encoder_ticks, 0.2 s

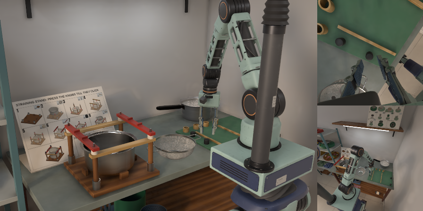R joints 12 31 -9 117 8 33 22, 431 -141 935, -1 1 -100, -75 -66 0, 42. Torso joints 425. Base. Camera -652 916 1551, 77 -55 -32, -58 -82 1
2188,2397,1951,3384,2142,2423,2301,42,425,0,0,2048

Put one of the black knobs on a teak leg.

2186,2395,1950,3385,2140,2422,2302,42,425,0,0,2048
